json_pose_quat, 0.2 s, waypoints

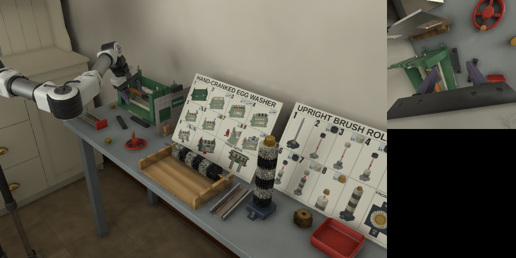R 749 74 943, 33 8 -94, -84 -42 -33, 68. Base. Camera 572 -1267 1529, 27 83 -49, 95 -32 0
{"arm": {"position": [0.749, 0.074, 0.943], "rotation": [0.124, -0.834, 0.524, -0.122], "gripper": 0.068}, "base": [0.000, 0.000, 0.000]}

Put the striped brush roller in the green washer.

{"arm": {"position": [0.748, 0.019, 0.941], "rotation": [0.107, -0.834, 0.524, -0.138]}}
